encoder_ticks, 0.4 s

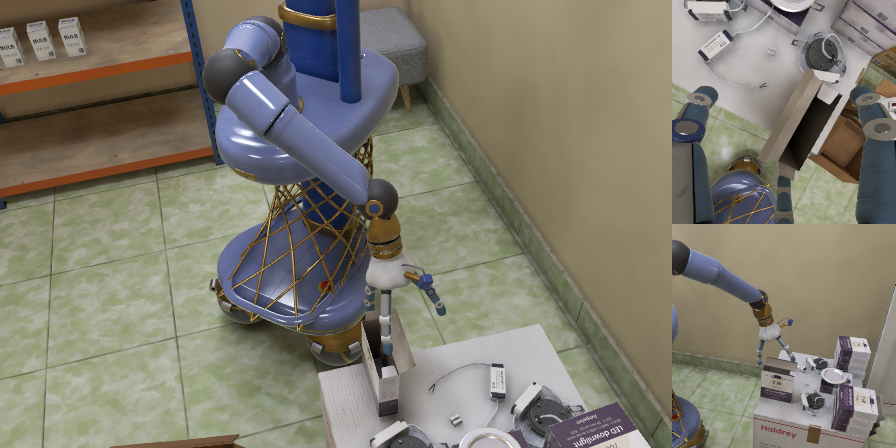R joints -23 67 52 92 96 -41 -21, 391 500 704, 21 29 -93, 68 -73 -7, 142, tips 0 -82 147, 71 41 147, -71 41 147. Torso joints 436. Camera 1099 824 1724, -60 -38 -70, -50 87 -5
1789,2805,2643,3089,3145,1576,1811,142,0,-82,147,71,41,147,-71,41,147,436

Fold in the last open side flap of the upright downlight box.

1775,2824,2640,3038,3146,1575,1783,142,0,-82,147,71,41,147,-71,41,147,436
